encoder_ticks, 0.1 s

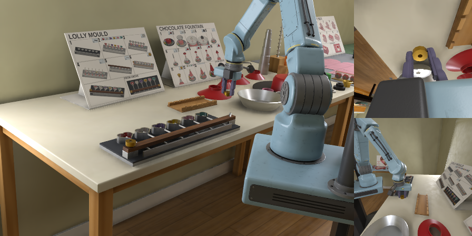R joints 73 36 21 114 -32 40 -110, 307 -390 870, 0 0 -100, 89 -46 0, 27. Torso joints 491. Base. Camera 145 1149 1303, 22 -91 -34, -96 -26 7
2884,2454,2288,3347,1682,2498,794,27,491,0,0,2048

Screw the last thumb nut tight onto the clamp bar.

2934,2404,2367,3404,1644,2516,613,21,491,0,0,2048
